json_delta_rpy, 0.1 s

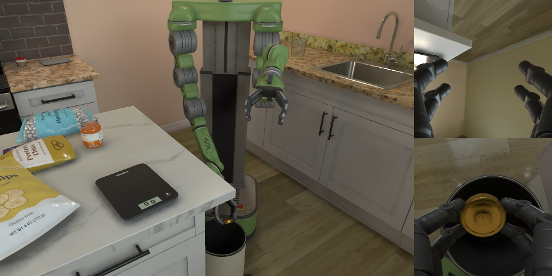R 473 63 451, 45 30 -84, 55 -83 0, 43, tips 19 -29 146, 18 29 146, -18 29 146, -18 -29 146. L 638 183 1060, 78 -13 -61, 17 99 0, 90, tips 19 53 147, 18 -53 147, -18 -53 147, -18 53 147. Camera 1594 116 1479, -88 -11 -47, -13 99 0

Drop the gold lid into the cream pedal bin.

{"right": {"rotation": {"roll": 0.2, "pitch": 0.0, "yaw": -0.1}, "grip": 0.22}, "left": {"grip": 0.72}}
